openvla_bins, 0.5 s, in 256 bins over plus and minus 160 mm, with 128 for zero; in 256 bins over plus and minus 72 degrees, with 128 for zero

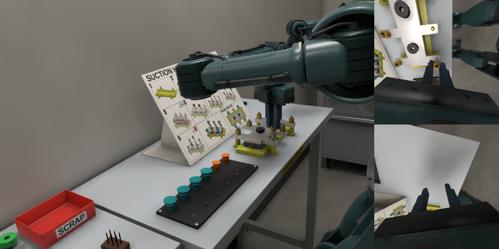R 409 -152 1298, 8 94 35, 98 0 -21, 41. L 254 -1 1004, 8 93 35, 58 24 -78, 15. Base. Camera 468, -8 -93 -35

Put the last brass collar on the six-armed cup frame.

128 128 128 128 128 128 96 129 134 130 128 128 128 12 128 128 128
